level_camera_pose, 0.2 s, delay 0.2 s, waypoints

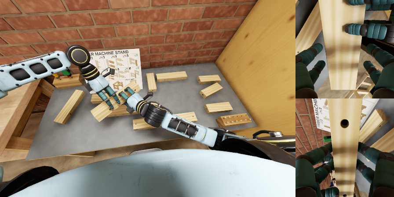R -116 449 283, -66 40 64, 28 92 -29, 30, tips 19 -23 130, 19 24 130, -19 24 130, -19 -23 130. L -181 432 249, 28 92 -28, 65 -40 -64, 77, tips 19 46 131, 19 -47 131, -19 -47 131, -19 46 131. Base. Camera 1449, 0 86 51, 100 0 0
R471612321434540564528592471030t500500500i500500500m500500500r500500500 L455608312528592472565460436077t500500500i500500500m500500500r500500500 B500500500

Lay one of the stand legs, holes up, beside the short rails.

R475618322434539564527592471016t500535481i500449463m500449462r500549463 L450602325527592472565461435081t500504500i500497500m500497500r500504500
